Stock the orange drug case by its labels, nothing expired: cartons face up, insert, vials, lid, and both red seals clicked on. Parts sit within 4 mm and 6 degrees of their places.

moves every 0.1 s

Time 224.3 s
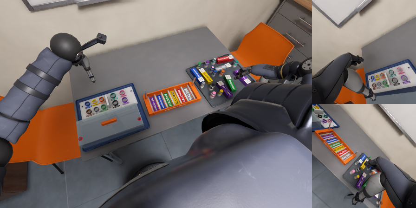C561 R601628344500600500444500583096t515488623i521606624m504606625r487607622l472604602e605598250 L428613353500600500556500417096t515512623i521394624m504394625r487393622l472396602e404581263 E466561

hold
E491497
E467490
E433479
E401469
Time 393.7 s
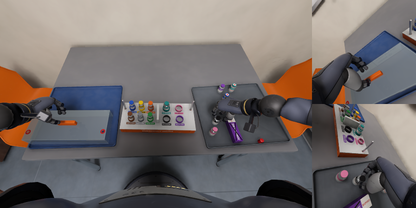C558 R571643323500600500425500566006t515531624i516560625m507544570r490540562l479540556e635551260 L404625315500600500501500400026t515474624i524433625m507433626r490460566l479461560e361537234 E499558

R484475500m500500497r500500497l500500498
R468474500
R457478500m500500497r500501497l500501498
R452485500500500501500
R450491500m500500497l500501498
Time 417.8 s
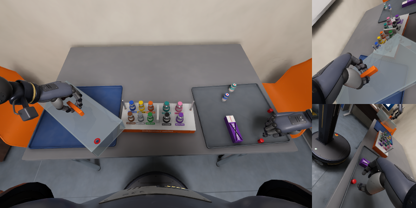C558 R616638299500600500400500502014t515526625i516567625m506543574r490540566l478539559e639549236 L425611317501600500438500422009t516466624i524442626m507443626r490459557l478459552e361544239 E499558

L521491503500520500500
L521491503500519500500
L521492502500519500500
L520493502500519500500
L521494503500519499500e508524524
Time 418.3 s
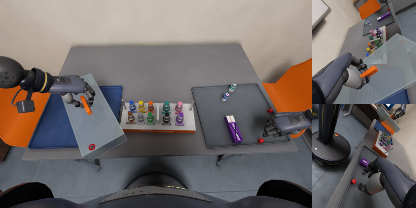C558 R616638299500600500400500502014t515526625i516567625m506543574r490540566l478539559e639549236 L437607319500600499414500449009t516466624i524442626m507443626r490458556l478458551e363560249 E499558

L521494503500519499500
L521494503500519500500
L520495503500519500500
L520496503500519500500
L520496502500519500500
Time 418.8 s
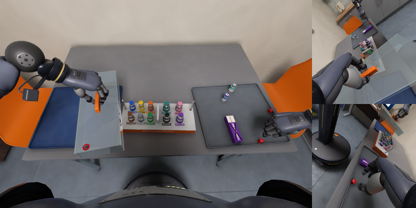C558 R616638299500600500400500502014t515526625i516567625m506543574r490540566l478539559e639549237 L449605321501600499401501487009t516466624i524442626m507443626r490458556l478458551e370572263 E499558

L521496502500519500500
L521497503500519500500
L521497503500519500500
L521497503500519499500
L520498503500518499500
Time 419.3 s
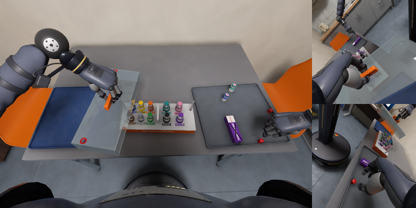C558 R616638299500600500400500502014t515526625i516567625m506543574r490540566l478539559e639549236 L460604322501600499403501523009t516466624i524442626m507443626r490458556l478458551e381579279 E499558

L520498502500519500500
L521498502500519500500
L521498503500519500500
L520499503500519500500i499508497m498510495r500499499
L520499503500519500500
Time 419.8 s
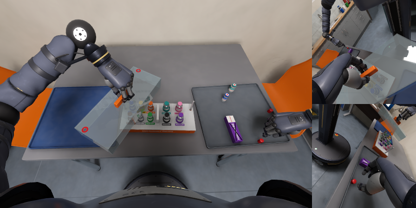C558 R616638299500600500400500502014t515526625i516567625m506543574r490540566l478539559e639549236 L471604324501600498417501556009t516466624i524442626m506443625r490458556l478458551e395581292 E499558

L521499502500519500500
L521499502500519500500
L521499502501519500500e524490520
L520499503501518500500e522485520
L520500503500519500500e522482519
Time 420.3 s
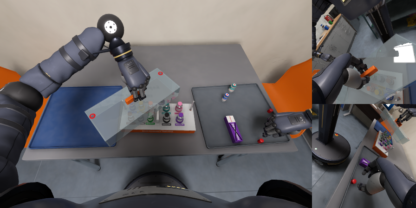C558 R616638299500600500400500502014t515526625i516567625m506543574r490540566l478539559e639549237 L482604325500600499442501581009t516466624i524442626m505443625r490457556l478458551e409578304 E499558

L520500502500519499500e523480519
L521500503500519499500e523476518
L520500503500519500500e525476517
L520500503500519500500t500482493e528479515
L520501502500519500500e530481513
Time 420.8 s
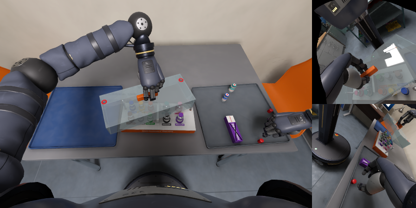C558 R616638299500600500400500502014t515526625i516567625m506543574r490540566l478539559e639549237 L492605327500600498471502596009t516466624i524442626m505443625r490457556l478458551e423567313 E499558

L521501502500519500500e530478511
L521501503501519499500e533475511
L519500503501517499500e530476508
L511500501500511500500e520487504
L503499500e507496501
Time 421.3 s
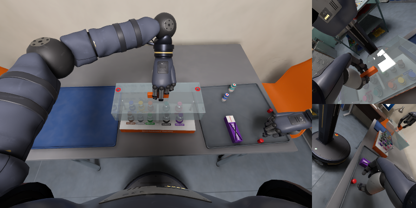C558 R616638299500600500400500502014t515526625i516567625m506543574r490540566l478539559e638549237 L502606328500600498502502600009t515466624i524442625m505443625r490457556l478458551e437556318 E499558

Le500499500
hold
L500499499
hold
L501499499
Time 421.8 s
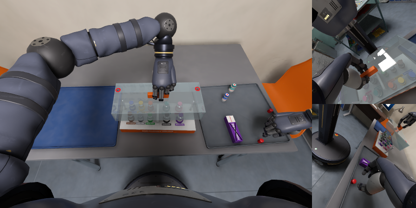C558 R616638299500600500400500502014t515526625i516567625m506543574r490540566l478539559e638549236 L502606328500600498502502600009t515466624i524442625m505443625r490457556l478458551e438556318 E499558

hold
L500499499
hold
hold
hold
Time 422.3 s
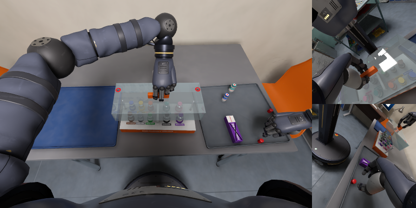C558 R616638299500600500400500502014t515526625i516567625m506543574r490540566l478539559e638549236 L502606328500600498502502600009t515466624i524442625m505443625r490457556l478458551e438556318 E499558

L500498500498502499500
L500498500496504498500e505496501
L500498500497503499500
hold
hold
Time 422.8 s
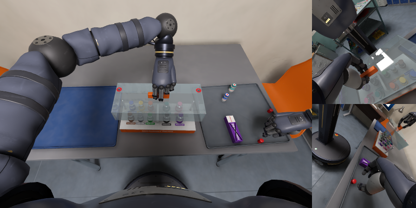C558 R616638299500600500400500502014t515526625i516567625m506543574r490540566l478539559e638549236 L502606328501600494506506600009t515466624i524442625m505443625r490457556l478458551e439555318 E499558

hold
hold
L499498500
hold
L499498500
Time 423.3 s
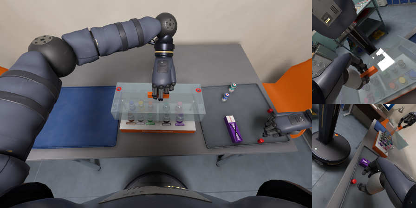C558 R616638299500600500400500502014t515526625i516567625m506543574r490540566l478539559e638549236 L502606328501600494506506600009t515466624i524442625m505443625r490457556l478458551e439555318 E499558

hold
hold
L499505500500500499500
L499512500500499499500
L499520499500499499500
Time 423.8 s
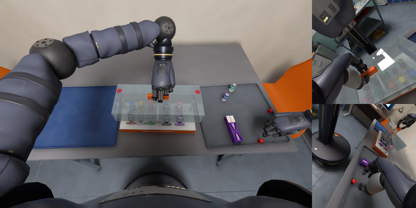C558 R616638299500600500400500502014t515526625i516567625m506543574r490540566l478539559e638549237 L502609328502600494505506600009t515466624i524442625m505443625r490457556l478458551e439557318 E499558

L499525500
L500524500e502512498
L500520500e503508499
L500514499e501504499
L500509499
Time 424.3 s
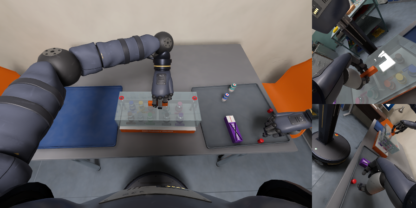C558 R616638299500600500400500502014t515526625i516567625m506543574r490540566l478539559e638549236 L502620328503600494505506600009t515466624i524442625m505443625r490457556l478458551e440563317 E499558

hold
L500500500
hold
Lt500483494m500510494
L500499499
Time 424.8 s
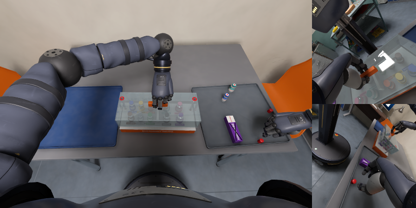C558 R616638299500600500400500502014t515526625i516567625m506543574r490540566l478539559e638549237 L502622328503600494505506600009t515466624i524442625m505443625r490457556l478458551e440563317 E499558

L500502499
L499506500500501500500
L499508500
L500508499
L500508499
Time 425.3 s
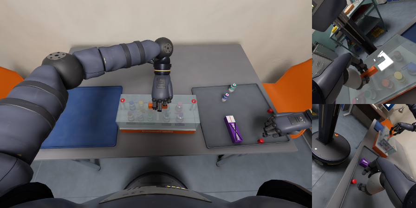C558 R616638299500600500400500502014t515526625i516567625m506543574r490540566l478539559e638549237 L502625328503600494506506600009t515466624i524442625m506443625r490457556l478458551e440565316 E499558

L500507500
L500505500
L500504500
hold
hold
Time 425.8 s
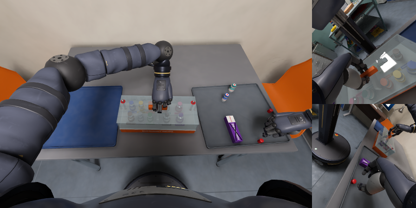C558 R616638299500600500400500502014t515526625i516567625m506543574r490540566l478539559e638549237 L502628328503600494506505600009t515466624i524442625m506443625r490457556l478458551e441567316 E499558

hold
L500500499t500491498i499504499m500505498
Lt500499500i500500501m500501500
Lt500501500i500498500m500499500
L499500500t500502500i500497500m500497500
Lt500503499i500496499m500496499
Lt500507500i500492500m500492500r500501502l500501501
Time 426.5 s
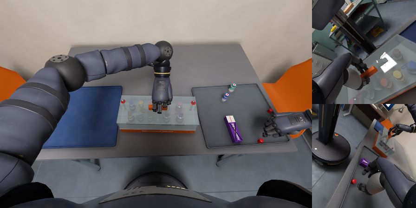C558 R616638299500600500400500502014t515526625i516567625m506543574r490540566l478539559e638549237 L502628328503600494506505600015t515469624i524439626m506440625r490457556l478458551e441567316 E499558

Lt500505500i500494500r500502506l501503503
L500500500r500501504l501502505
Lr500501503
Lr500501505l500500502
R500509500 L500493500l500500502
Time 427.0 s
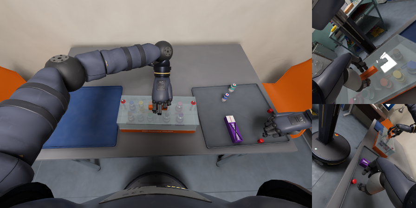C558 R616638299500600500400500502014t515526625i516567625m506543574r490540566l478539559e638549237 L502628328503600494506506600026t515474624i524433626m506433625r490459561l479461556e441567316 E499558

R500524499 L500481500r500500504
R501530499499499499500 L491472502500496501500l500500502e486484503
R500523499 L477471504500489501500r500500501e468483501
R499515500500500500500 L465475506500483501500l500500502e455488496
R499511499 L460482506500481500500m501500500e452492492
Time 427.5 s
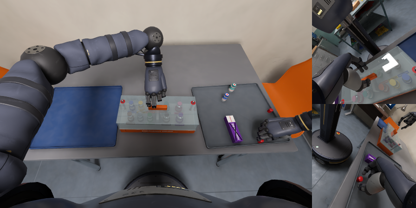C558 R616650299500600499400500502014t515526625i516567625m506543574r490540566l478539559e638550244 L493616329502600495492505600026t515474624i524433626m506433625r490460566l478461558e429560316 E499558

R499508500 L460489506500481500500l501500501e454494489
L461493506500481501500
L462495507500481501500
L461498507500481501500
L461499506500481501500
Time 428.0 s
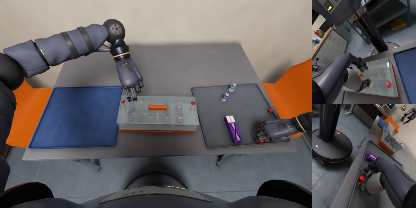C558 R616652299500600499400500502014t515526625i516567625m506543574r490540566l478539559e638551246 L472612333503600497457504590026t515474624i524433626m507433625r490460566l479461559e405559308 E499558

L461500506500481501500e465497479
L461501506500481501500e467495478
L461501507500481501500e469495477
L461501506500481500500
L461502506500481501500
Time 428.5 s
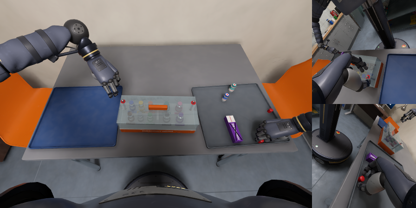C558 R616652299500600499400500502014t515526625i516567625m506543574r490540566l478539559e638551246 L453612336502600498430503572026t515474624i524433626m507433625r490460566l479461559e388557296 E499558

L461502507500481501500
L462502507500481501500
L462502506501481501500
L461502506501481501500e482493478
R500500499 L461501506500481501500e484493478
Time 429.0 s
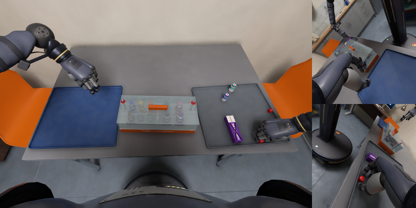C558 R616652299500600499400500502014t515526625i516567625m506543574r490540566l478539559e638551246 L430613340502600499408502539026t515474624i524433626m507433625r490460566l479461559e376556283 E499558

L461500507500481501500
L462500507501481501500
L462500506501481501500
L462499506500482501500
L464497506500483501500
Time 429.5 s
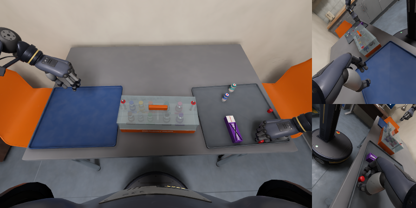C558 R616652299500600499400500502014t515526625i516567625m506543574r490540566l478539559e638551246 L409613344501600499400501504026t515474624i524433626m507433625r490460566l479461559e370555273 E499558

L474497505501487501500
L488498502
L498499500500499500500
hold
hold
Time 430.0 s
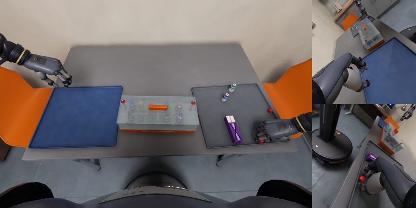C558 R616652299500600499400500502014t515526625i516567625m506543574r490540566l478539559e638551246 L402613345500600500400500492026t515474624i524433626m507433625r490460566l479461559e368554270 E499558

hold
Rt500505500i499496500
Ri500495500
Rt500506500i500495500
Rt500505500i500494500
Rt500505500i500495500
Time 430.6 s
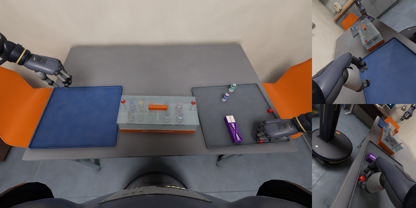C558 R616652299500600499400500502006t515532625i515562626m506543574r490540566l478539559e638551246 L402613345500600500400500493026t515474624i524433626m507433625r490460566l479461559e369554270 E499558

Rt500501499i500498499
Rt501508497i501492497m500500499r500500499l501500499
Rt502515495i503486495m500500497r500500497l501500497
R500498500t502519493i503483493
R500490500m500500497r500500497
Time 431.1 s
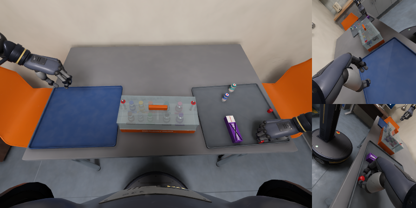C558 R616652299500600499400500502003t515534624i516560625m506543571r490540564l479539557e638551246 L403613345500600500400500493026t515474624i524433626m507433625r490460566l479461559e369554270 E499558

R498480501t502518494i502483494m500500497r500500497l501500498
R486470503500502500500m500500497r500500497l501500498
R473465506500504500500m500500497r500500497l500500498
R461467509500505500500i503482493m500500497r500500497l500500498
R454473511500506501500
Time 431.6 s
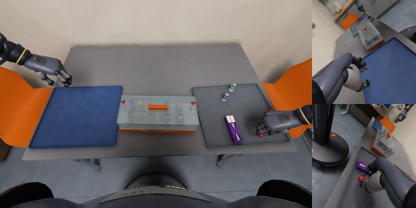C558 R606637302501600500400501506003t515534624i516560625m507544567r491540560l479539554e639549238 L403613345500600500400500493026t515474624i524433626m507433625r490460566l479461559e369554270 E499558

R450478513500506501500m500500497r500501498l500501498
R449481513500507501500
R448484513500507501500
R447486512500507501500m500501498r499501499l500501499
R446487512501507501500
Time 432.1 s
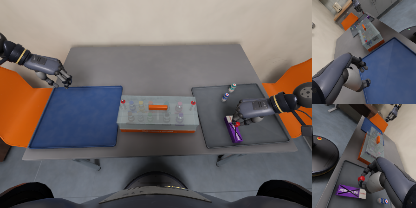C558 R581628308500600500402500517003t515534624i516560625m507544564r491541558l479540552e638549244 L403613345500600500400500493026t515474624i524433626m507433625r490460566l479461559e369554270 E499558

R447488513501507501500
R447488513500508501500r500501499l500501499e493499538
R446489513500508501500
R446491513500507500500
R446492512500507501500
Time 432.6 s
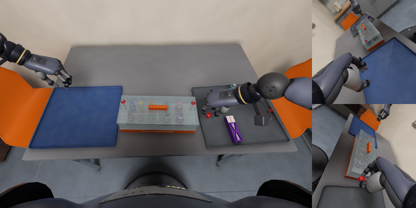C558 R549621316499600500405499531003t515534624i516560625m507545563r490542556l478542551e633549266 L402613345500600500400500493026t515474624i524433626m507433625r490460566l479461559e369554270 E499558

R446492513500508501500e476498550
R446494513500508501500e472498550 L500500500
R446495513501508501500
R446495513500508501500
R446496513500508501500
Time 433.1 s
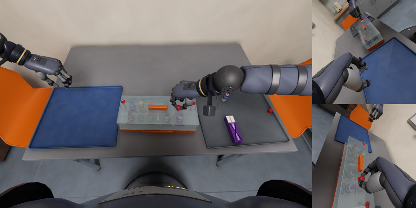C558 R520618323498600501410498544003t515534624i516560625m507545563r490542556l478542551e617550292 L403613345500600500400500493026t515474624i524433626m507433625r490460566l479461559e369554270 E499558

R446497513500508501500
R446498513501507501500e452509536
R446499514501507500500
R446501513501508500500
R445503513500508501500
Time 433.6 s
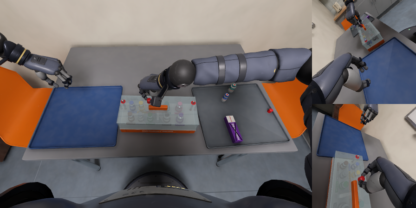C558 R493617330498600501416498554003t515534624i516560625m507545563r490542556l478542551e591555311 L403613345500600500400500493026t515474624i524433626m507433625r490460566l479461559e369554270 E499558

R446505513500507501500e446511518
R449506512501507501500e446508514
R456507511501506500500 Le500498501
R465507509501505500500
R481504505
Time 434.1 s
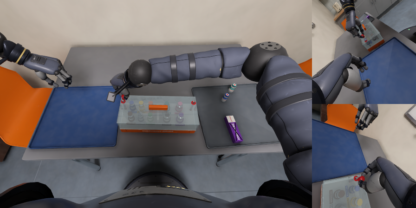C558 R466620336498600502423497564003t515534624i516560625m507545563r490542556l478542551e564560318 L403612345500600500400500493026t515474624i524433626m507433625r490460566l479461559e369553270 E499558

R494502501
R501500500500500501500
hold
R501501500
R502504501
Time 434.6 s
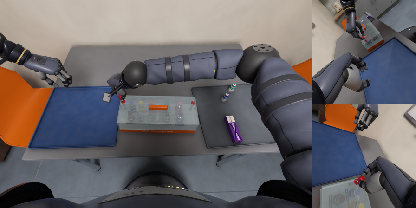C558 R463621337497600502425497566003t515534624i516560625m507545563r490542556l478542551e563561318 L402612345500600500400500493026t515474624i524433626m507433625r490460566l479461559e369553270 E499558

R503508501499500501500
R503509501
R502509500
R500508500
R499507500
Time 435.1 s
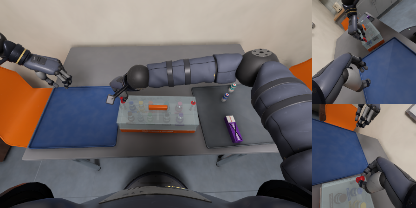C558 R464626338496600501425496566003t515534624i516560625m507545563r490542556l478542551e564564317 L402613345500600500400500493026t515474624i524433626m507433625r490460566l479461559e369553270 E499558

R500506500
R500505499
hold
R500501500
hold
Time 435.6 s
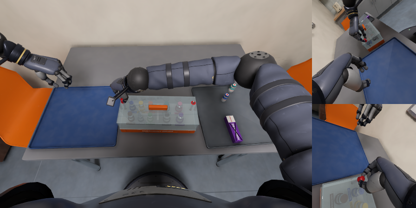C558 R464628338496600501425496566003t515534624i516560625m507545563r490542556l478542551e563565317 L402613345500600500400500493026t515474624i524433626m507433625r490460566l479461559e369553270 E499558

hold
Rt502513496i502487496r500501499
Rt501505499i501495499r500501500
Rt500499500i500501500r500499500
Rt500498500i500502500r500499500
Rt500497500i500503500
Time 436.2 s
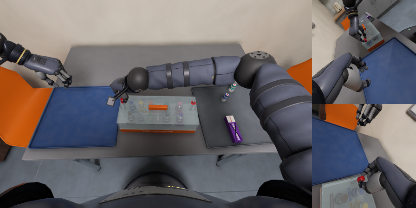C558 R464628338496600501425496566006t515532624i516562626m507545563r490542556l478542551e563565317 L403613345500600500400500493026t515474624i524433626m507433625r490460566l479461559e369553270 E499558

Rt500496500i500503500
hold
Rt500497500i499502500m500499505r500499502l500498504
Rm500499506r500499506l500499503
Rm500499507r500499505l501498506
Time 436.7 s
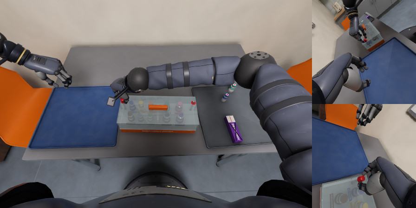C558 R464628338496600501425496566012t515528624i515566626m507544567r490541559l478540553e563565317 L403613345500600500400500493026t515474624i524433626m507433625r490460566l479461559e369553270 E499558

R500499500m500500503l500500503
R500495499499500498500m500500502r500501504l500500503
R500492499498500497500m500500502l500500502
R499490499499500498500m499501503
R500490500m499500502r500500502
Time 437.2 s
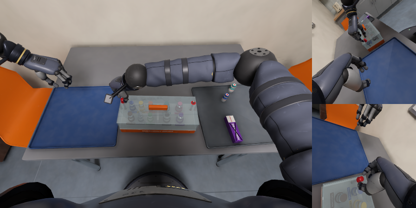C558 R464625337499600500425500566012t515528624i515566626m507543571r490541565l478540558e562563317 L403613345500600500400500493026t515474624i524433626m507433625r490460566l479461559e369553270 E499558

Rm500500502l500500501
R501498500m500500502r500499501
hold
Rl501499501
Rt500504500i500495500
Ri501494500
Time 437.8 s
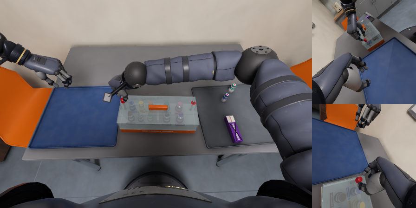C558 R464623337499600500425500566011t515528624i515565626m506543574r490540566l479539560e563562318 L403613345500600500400500493026t515474624i524433626m507433625r490460566l479461559e369553270 E499558

Rt500505500i501494500
Rt500504500i501494500
Rt500504500i500494500
Rt500504500i500494500
Rt500504500i501494499
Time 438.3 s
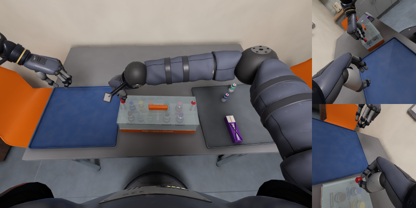C558 R464623337499600500425500566000t515535624i516556626m506544574r490540566l479539560e563562318 L403613345500600500400500493026t515474624i524433626m507433625r490460566l479461559e369553270 E499558

Rt500504500i501495499
R500500500t500504500
R500503500t500504500
R499506500t500505500i500499500
R499509500500500499500t500503499i500497499
